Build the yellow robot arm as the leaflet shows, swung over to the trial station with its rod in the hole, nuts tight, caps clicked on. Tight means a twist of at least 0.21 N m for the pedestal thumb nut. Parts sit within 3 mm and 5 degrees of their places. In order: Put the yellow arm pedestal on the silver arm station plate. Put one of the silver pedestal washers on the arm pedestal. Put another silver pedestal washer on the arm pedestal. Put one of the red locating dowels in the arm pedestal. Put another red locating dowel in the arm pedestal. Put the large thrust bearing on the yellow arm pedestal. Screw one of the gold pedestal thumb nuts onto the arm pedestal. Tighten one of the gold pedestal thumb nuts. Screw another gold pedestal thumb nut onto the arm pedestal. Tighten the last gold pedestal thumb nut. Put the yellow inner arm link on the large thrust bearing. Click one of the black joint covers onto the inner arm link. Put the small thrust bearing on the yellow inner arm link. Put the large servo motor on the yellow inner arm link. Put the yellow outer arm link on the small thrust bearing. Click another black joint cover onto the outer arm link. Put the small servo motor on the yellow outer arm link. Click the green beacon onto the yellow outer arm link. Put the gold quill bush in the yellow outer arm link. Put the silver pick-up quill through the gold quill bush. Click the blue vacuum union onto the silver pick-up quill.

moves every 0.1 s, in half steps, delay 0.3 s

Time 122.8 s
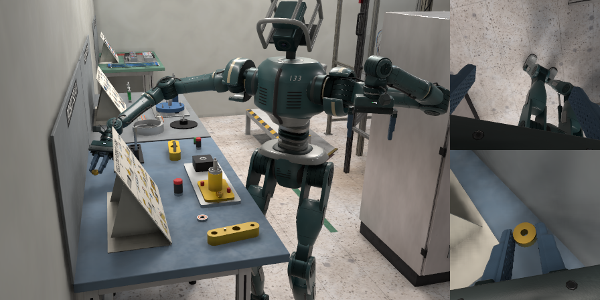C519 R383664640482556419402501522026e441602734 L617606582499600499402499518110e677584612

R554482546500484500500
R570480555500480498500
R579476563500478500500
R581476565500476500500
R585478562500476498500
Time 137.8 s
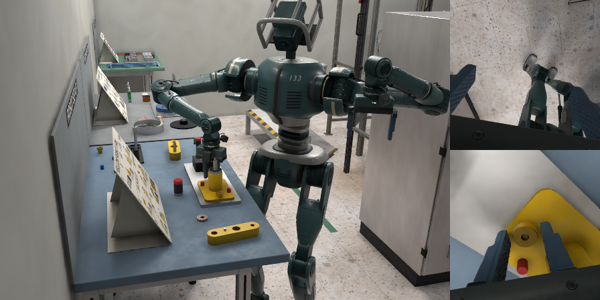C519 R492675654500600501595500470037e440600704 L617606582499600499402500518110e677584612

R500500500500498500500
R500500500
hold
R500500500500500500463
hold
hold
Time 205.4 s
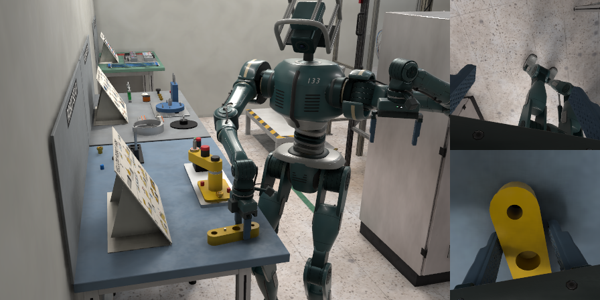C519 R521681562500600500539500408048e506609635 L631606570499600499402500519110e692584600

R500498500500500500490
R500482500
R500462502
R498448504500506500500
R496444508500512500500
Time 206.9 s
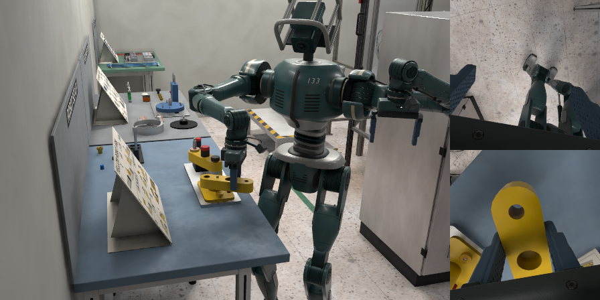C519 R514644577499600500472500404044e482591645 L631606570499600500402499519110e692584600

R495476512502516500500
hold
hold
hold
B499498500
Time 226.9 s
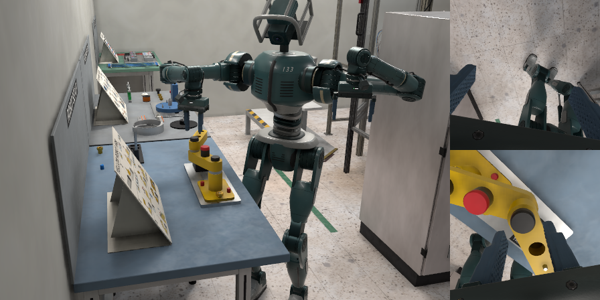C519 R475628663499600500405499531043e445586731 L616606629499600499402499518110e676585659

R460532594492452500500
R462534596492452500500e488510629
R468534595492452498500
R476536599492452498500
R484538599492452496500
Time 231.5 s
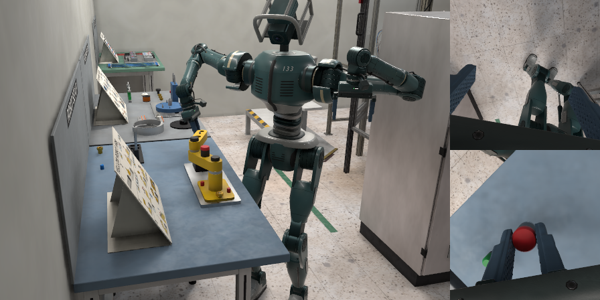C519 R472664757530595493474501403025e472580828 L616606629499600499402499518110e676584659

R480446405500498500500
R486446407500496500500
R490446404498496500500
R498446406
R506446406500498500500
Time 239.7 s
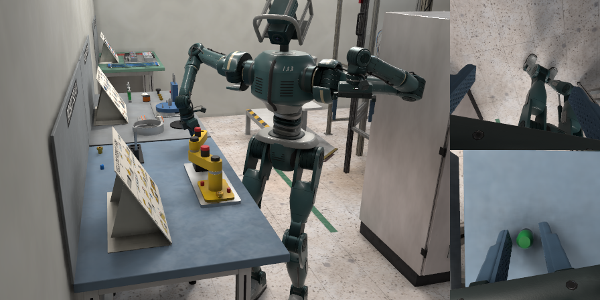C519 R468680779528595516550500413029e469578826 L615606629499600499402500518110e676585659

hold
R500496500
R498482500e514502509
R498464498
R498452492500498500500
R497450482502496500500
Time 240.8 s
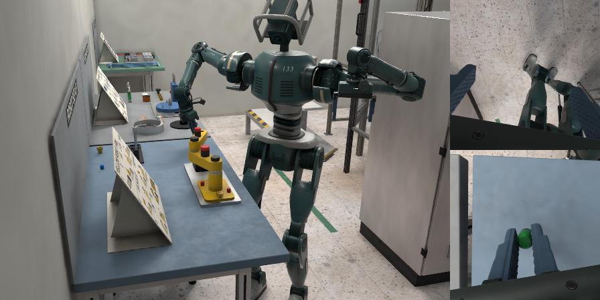C519 R467668774527595517553501415016e472578827 L616606629499600499402499518110e676585659

R488454402500480500500
R496454402500480500500
R502452404500478500500
R508452406500478500500
R516454405498480500500
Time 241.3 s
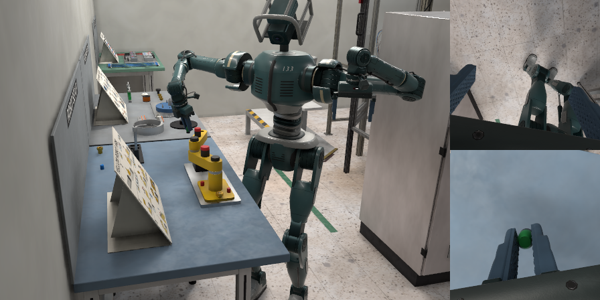C519 R462656750523595522567501426016e454586812 L615606629499600499402500518110e676585659

R524454405498480500500
R530454407500480500500e469502385
R536454410500480500500e479492383
R540454414500480500500e489488384
R544458418500482498500e495486392
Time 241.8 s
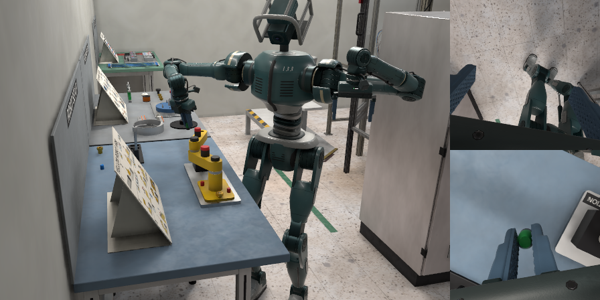C519 R465643724518595525580501440016e440591784 L615606629499600499402500518110e676585659

R543462426500482498500e506472404
R534472442498486500500e509460430
R524480461498492500500e508466456
R513490481e505480480
Re502494494
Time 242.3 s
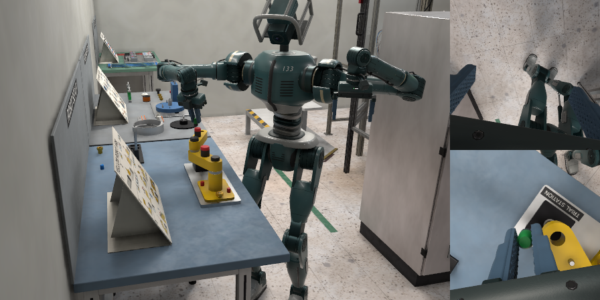C519 R476631701514595529590501456016e438587754 L615606629499600499402500518110e676584659

R498500500
hold
R500500496
R501502480
R502502462
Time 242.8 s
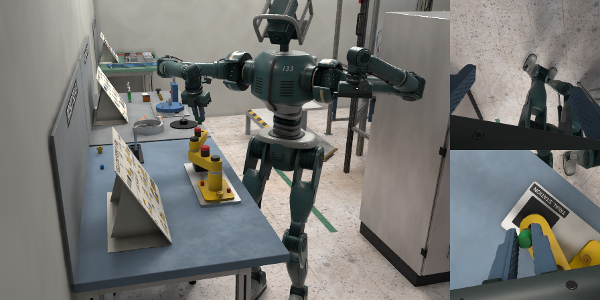C519 R479628696513595529591500459016e439583748 L615606629499600499402499518110e676584659

R504504456
R504506460
R501514476
R500522492
R500524500
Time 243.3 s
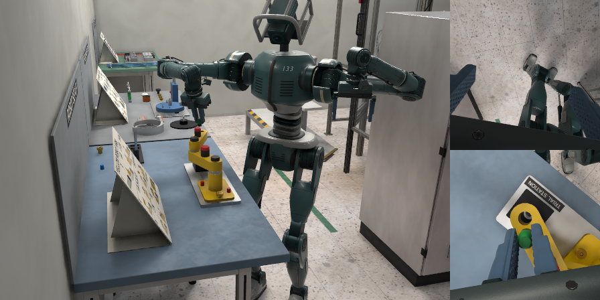C519 R480629690513595529591500459016e440583742 L615606629499600499402500518110e676584659

R500522500
R500520500
R500518500
R500516500
R500514500
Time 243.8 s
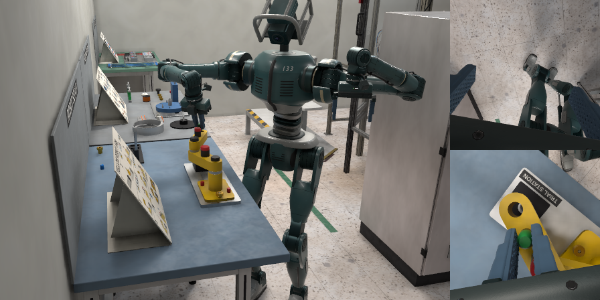C519 R480634686513595529591500459016e441585740 L615606629499600499402500518110e676584659

R500514500
hold
hold
R498500500
R498490500
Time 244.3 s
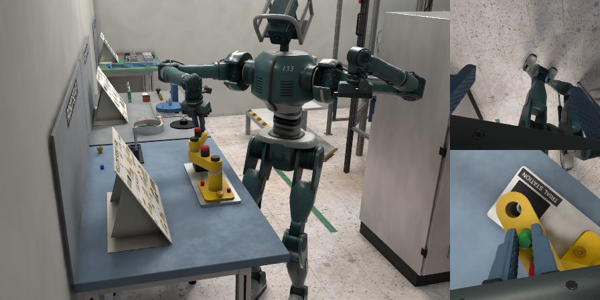C519 R480636686513595528591500459016e441586740 L616606629499600499402499518110e676584659

R498490500
R500492500
hold
hold
R500496500500500502526
hold
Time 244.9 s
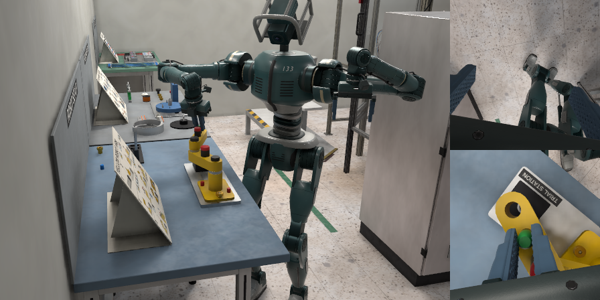C519 R480635686513595529591500459016e441586740 L615606629499600499402500518110e676584659

hold
hold
hold
hold
R500498500
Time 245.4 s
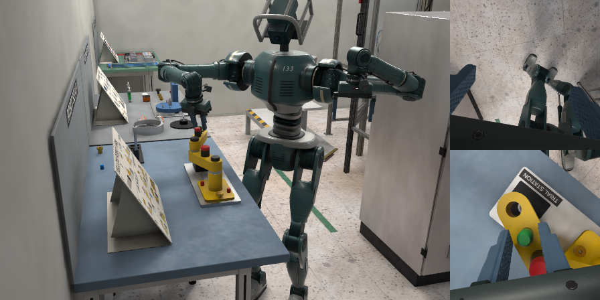C519 R480634686512595529591501459036e441585739 L616606629499600499402499518110e676584659

R500482500
R500462500e502476500
R500450502e502460504
R494448502e502456508
R476460511498506500500
R455476522494514502500
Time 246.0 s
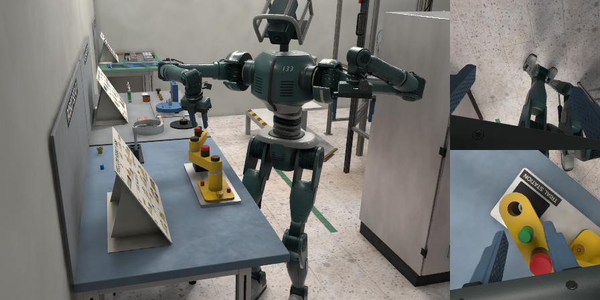C519 R480630686512595529591501459042e441583739 L615606629499600499402500518110e676585659

R429496533490520504500
R410512542488524507500
R402520546488526509500
R402520544488528509500
R402520544490528508500e500512582
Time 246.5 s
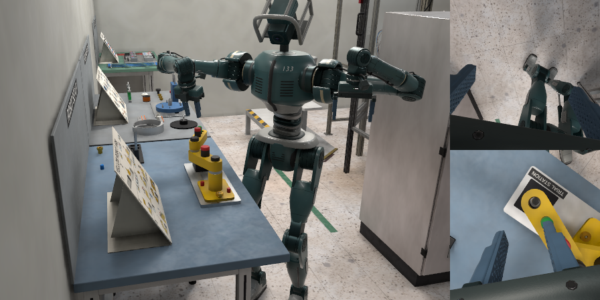C519 R471622690513596524587501451042e439578749 L615606629499600500402499518110e676584659

R400520546490528510500e503512576
R400518546491528512500e507514568
R400520546491528512500e509514560
R400518546491526512500e510514552
R400518546493526512500e512508548
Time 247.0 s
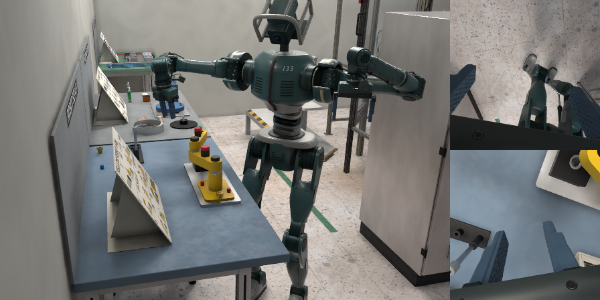C519 R444627702510599510572500430042e438583772 L615606629499600500402499518110e676584660

R398520549493528512500e510510538
R398520547493528512500
R400524546495528514500
R404532546495526514500
R408542544495524514500
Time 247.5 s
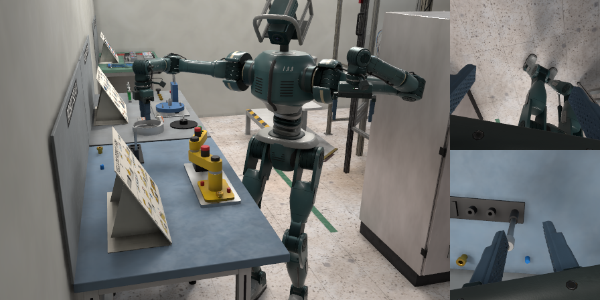C519 R416632715500600501552501414042e441586786 L615606629499600499402499518110e676585659

R408552544497524514500
R412560542497524512500
R418564540497522512500
R420568538499522514500
R420568538499522514500
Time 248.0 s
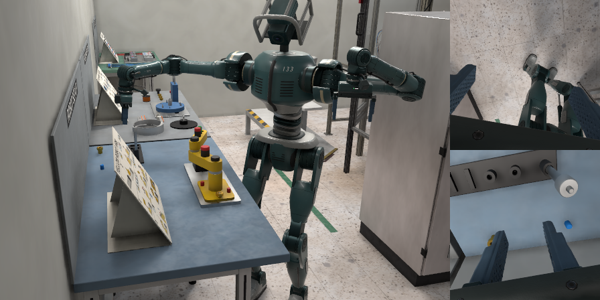C519 R390642727488599497529501404042e442588790 L615606629499600499402499518110e676585659

R421566535499522512500
R427560533498520510500
R445548524498516508500
R463532516500510508500
R482516507
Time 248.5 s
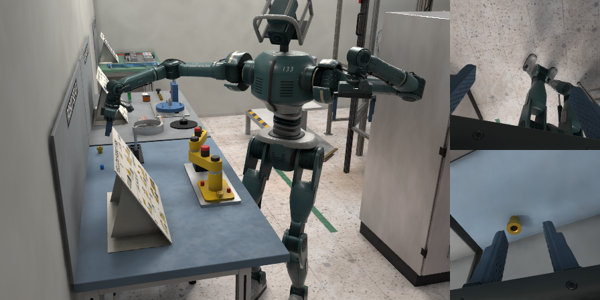C519 R368660738477597499509501400042e440592784 L615606629499600499402499518110e676585659

hold
hold
R500500498
hold
R498510500
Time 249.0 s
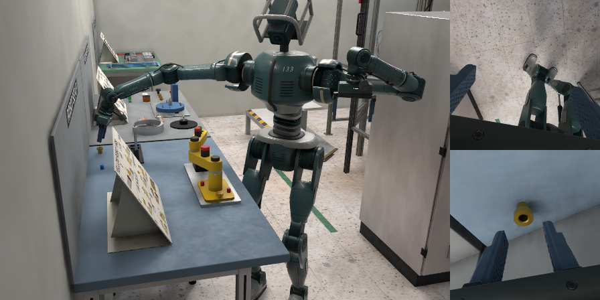C519 R360667742473596501501501400042e439595777 L616606629499600499402499518110e676585659

R494526500498502498500
R490536500
R490536500
R492532500
R492526500
R494518498
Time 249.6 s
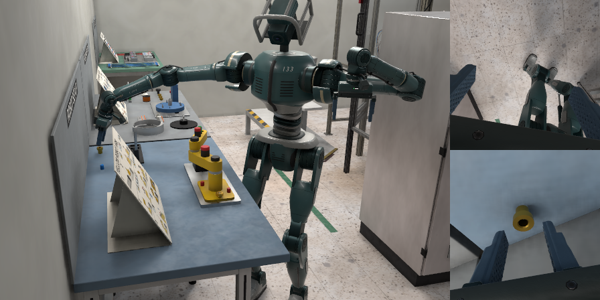C519 R358672742474596500500500400042e438597773 L615606629499600499402499518110e676585659

hold
R500502500
hold
hold
R500500502500500500460
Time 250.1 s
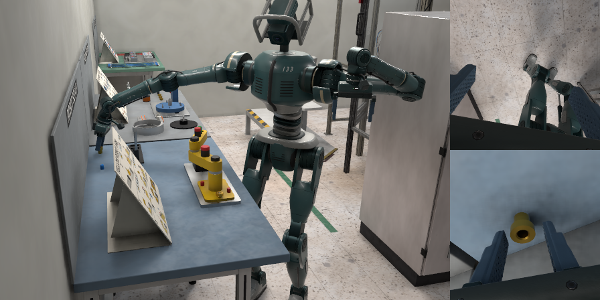C519 R357678742474596500500500400042e438602768 L615606629499600499402500518110e676585659

R500500500500500500460
R500500500500500500460
R500500500500500500467
hold
hold
R500490500
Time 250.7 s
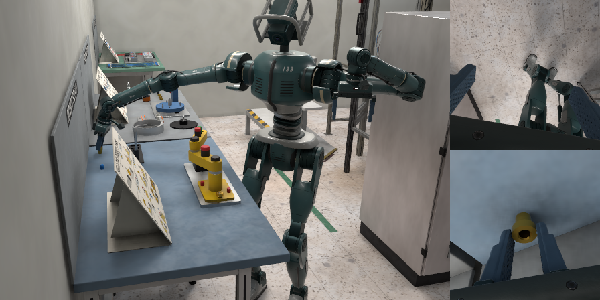C519 R357678742474596500500500400027e438602768 L615606629499600499402499518110e676585659

R498470500
R502454498
R510448496500498500500
R526446489500490500500
R547442480500482500500
R565438471500476500500
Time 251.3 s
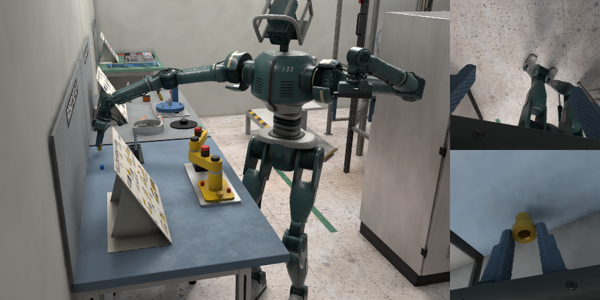C519 R357673742473596500500500400027e438599771 L615606629499600499402500518110e676585659

R577434465500474500500
R580434462500472498500
R580436462500470498500
R581436464500470498500
R582434462500470498500
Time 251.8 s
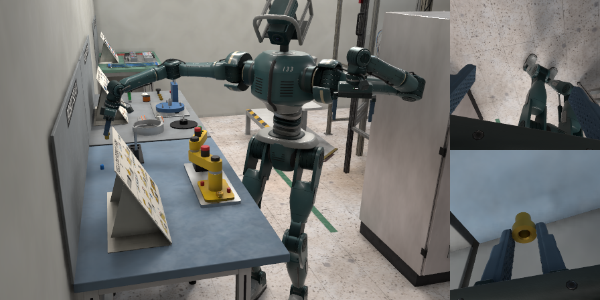C519 R370656736473596496516501401027e441591788 L615606629499600499402500518110e676585659

R584436462500470498500
R586438460500468498500
R588448460500468498500
R594464456500466498500
R600478456500464498500
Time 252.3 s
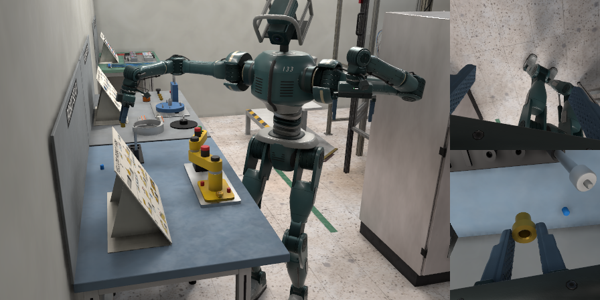C519 R392639727475596489542501409027e445589798 L615606629499600499402500518110e676585659

R602490453500462498500
R604496453500462498500
R604496453502462500500
R604496453500462500500
R604496455500464498500e487490469
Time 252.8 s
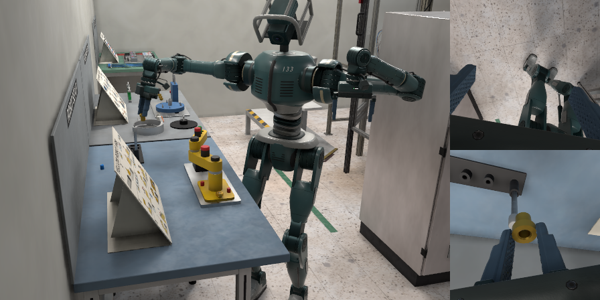C519 R418629716480596482569500427027e446588799 L615606629499600499402500518110e676585659

R604496455500464498500e484486461 Le502496504
R604496455500462498500e484486453
R602496455500464498500e482490445
R596496458500466500500e483484437
R583496466500470500500e486488445
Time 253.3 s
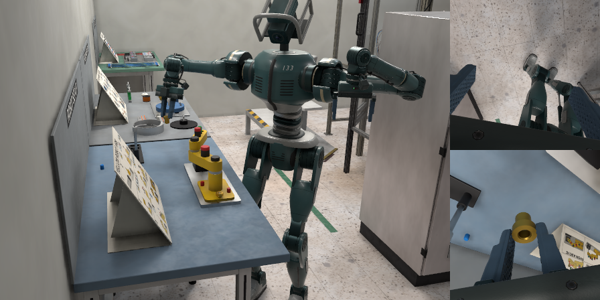C519 R446628704487596476589501455027e442586792 L615606629499600499402500518110e676584660

R559496475500478498500e492492454
R535500486500488498500e495498474
R514500493e498498490
hold
hold
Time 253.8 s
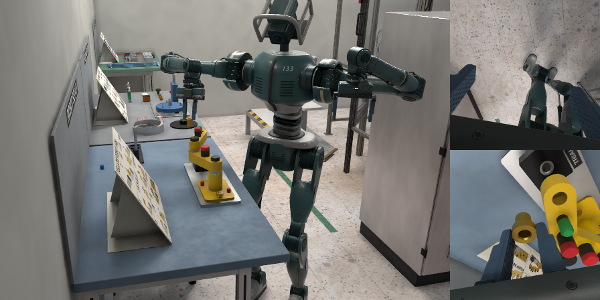C519 R469628695495596474598501482027e439583777 L616606629499600499402499518110e676585659

hold
R520502499
R540502498
R546502496
R540504496
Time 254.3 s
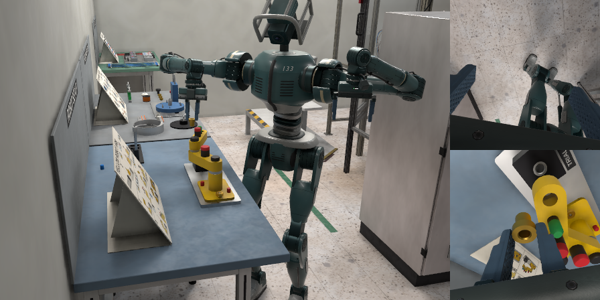C519 R471628694495596474599500484027e438583775 L615606629499600499402500518110e676584659

R524514497
R508522500
R502524500
R500522500
R500518500
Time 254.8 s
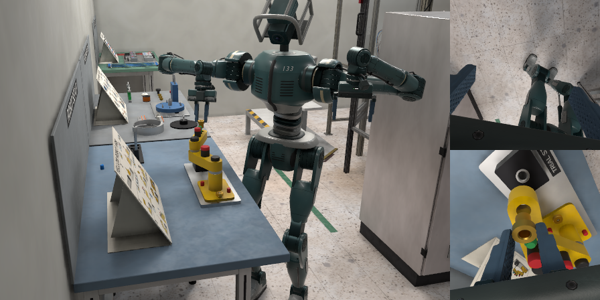C519 R480630693495596474599500484027e438582768 L616606629499600499402500518110e676584659

R500516500
R500514500
R500514500
R500514500
R500512500
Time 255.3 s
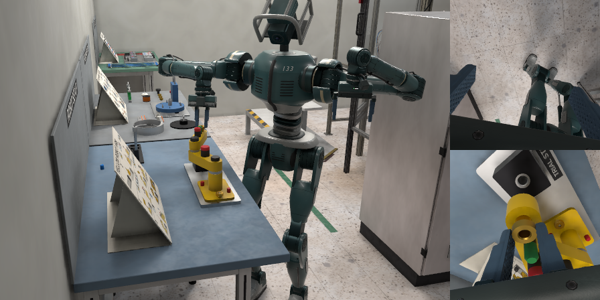C519 R480635693496596474599500484027e437585768 L615606629499600499402500518110e676584659

R500506500
hold
hold
R500500500502500500510
hold
hold
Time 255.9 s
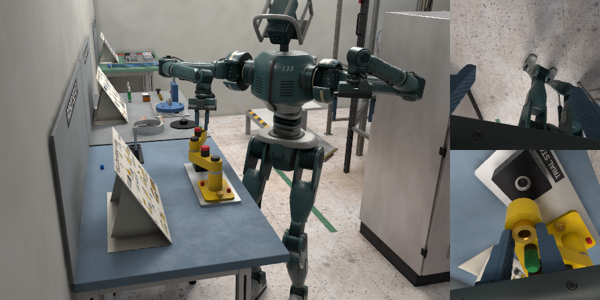C519 R480638693495596474599500484027e437586768 L615606629499600499402499518110e676584659

hold
R500490500
R500474500
R498460500
R496454500500502500500
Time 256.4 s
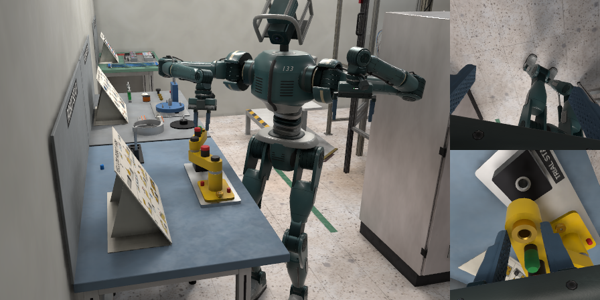C519 R480638693496597474599500484037e437586768 L615606629499600499402500518110e676584659

R484458505502512500500e500480510
R462470512504526498500e503484522
R441484519506542498500
R423498525508556498500
R413504528508564496500
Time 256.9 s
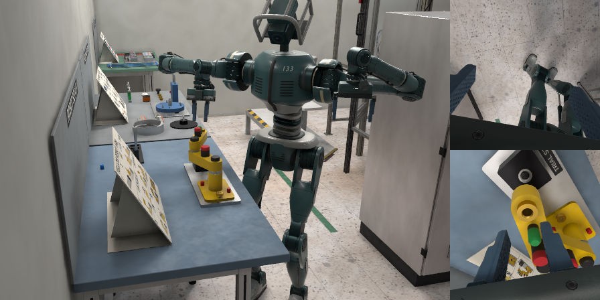C519 R478628694494597475598500478037e438582769 L616606629499600499402499518110e676585659

R409508530508566496500
R411508530508566496500
R413506530506566494500
R413506530506566494500
R413506530504564494500
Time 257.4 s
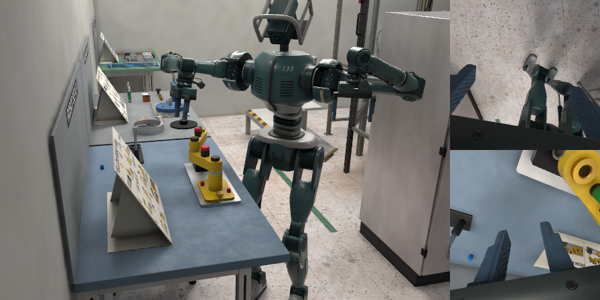C519 R456627701487598488572501430037e439583778 L615606629499600499402499518110e676585659

R413508528504564492500
R415506528502564492500
R415506528502566492500
R415506528500564492500
R417506524500562492500
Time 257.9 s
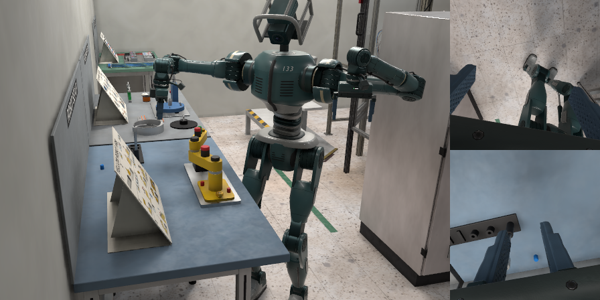C519 R433629708491600499519501402037e440585784 L615606629499600499402499518110e676585659

R423506521498560494500e500496494
R437506519498550496500e500492496
R455502514498534498500
R474500507498520498500
R490502502
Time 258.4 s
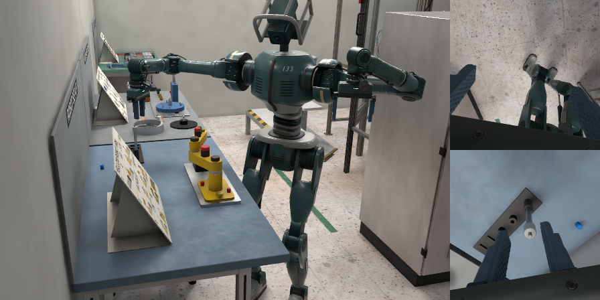C519 R411631715499600502461501408037e440586784 L615606629499600499402499518110e676585659

hold
R500500500
hold
R500512500
R500534500
R500550500
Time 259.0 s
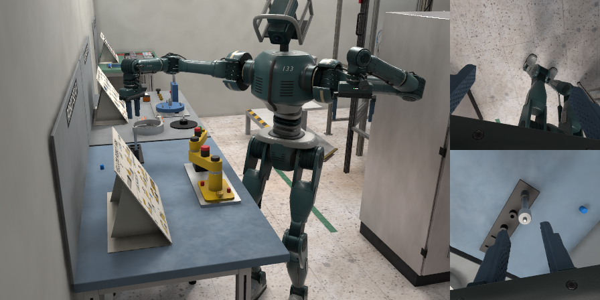C519 R406631716500600501450501413037e440585783 L615606629499600499402499518110e676584659

R500554500
R500548500
R500538500
R500526500
hold
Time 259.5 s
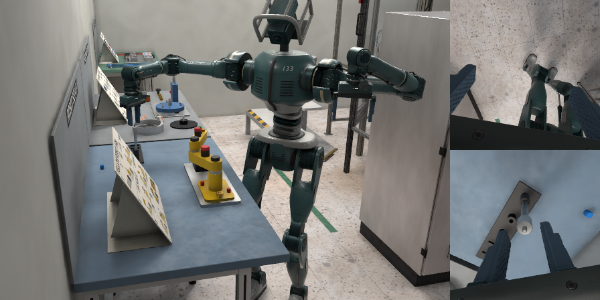C519 R406640716500600501450501413037e440587784 L615606629499600499402500518110e676584659

hold
hold
hold
R500500500500500500464
hold
hold
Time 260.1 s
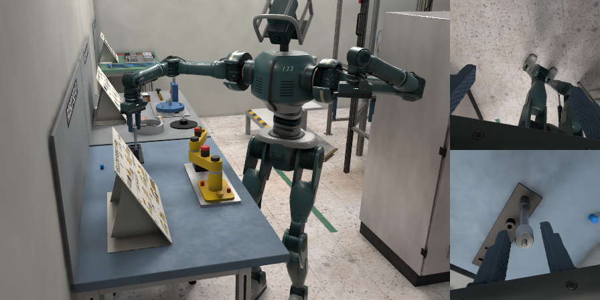C519 R406646716500600501450501413037e440588784 L615606629499600499402500518110e676584659

hold
hold
hold
R500498500
R500482500
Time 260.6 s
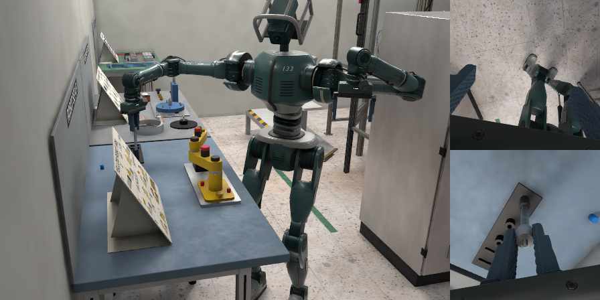C519 R406646716500600501450501413019e440588784 L615606629499600499402500518110e676584659

R500462500
R502452500
R502448500
R500448500502500500500
R500446498
R508448496500502500500
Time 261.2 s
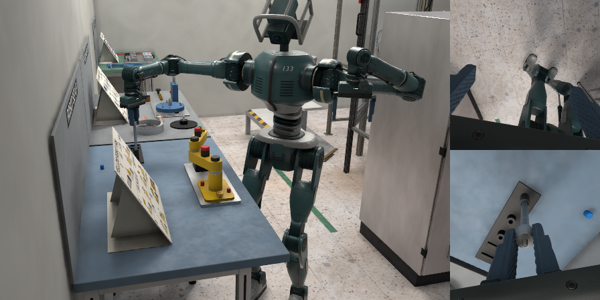C519 R406638716500600501450501413019e440587784 L615606629499600499402500518110e676584659

R520450493500506500500
R545456486500512500500
R569460479500516500500
R585460474500520500500
R591460470500524500500e500482490
